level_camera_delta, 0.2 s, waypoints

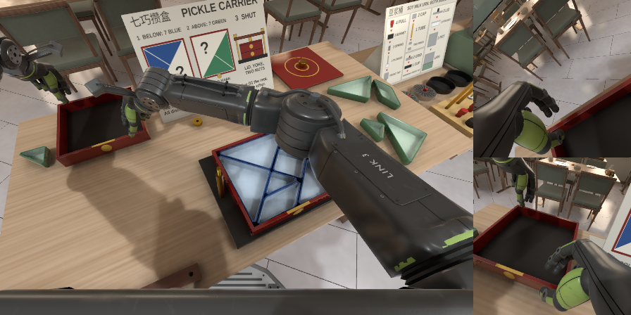R -295 428 400, -41 89 -19, -43 0 90, 28, tips 15 25 124, 24 68 126, 6 69 125, -10 40 66, -21 39 59. L -542 428 535, 0 100 0, 43 0 -90, 28, tips 15 -25 124, 24 -69 125, 6 -68 125, -10 -40 66, -21 -39 59. Base. Head 0 55. Camera 499, 0 82 57, 100 0 0

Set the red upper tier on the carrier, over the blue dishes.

R500515498499500501501t500500500m500500500r500500500l500500499 L499518499500500500501t500500500r500500500l500500500 B500500500
